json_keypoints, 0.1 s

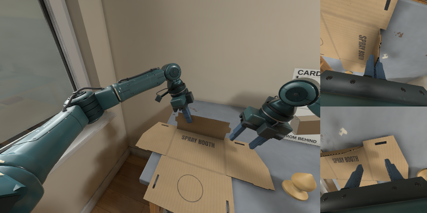R 500 -128 76, 8 26 -96, 3 -96 -26, 58. L 551 63 82, 0 -43 -90, 100 -1 0, 2. Base. Camera 114 31 400, 80 30 -52, 35 -94 0
{"right": {"points": [490.2, -159.9, 190.9, 498.7, -90.8, 85.7, 501.2, -166.0, 65.4]}, "left": {"points": [551.0, 114.6, 190.4, 561.8, 62.4, 82.3, 539.6, 62.6, 82.3]}, "base": [0.0, 0.0, 0.000]}

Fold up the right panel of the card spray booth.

{"right": {"points": [507.0, -216.3, 183.3, 503.7, -139.6, 83.2, 505.0, -213.1, 57.2]}, "left": {"points": [550.4, 112.4, 201.0, 560.2, 60.3, 92.9, 540.2, 60.4, 92.9]}, "base": [-0.1, -0.1, 0.000]}
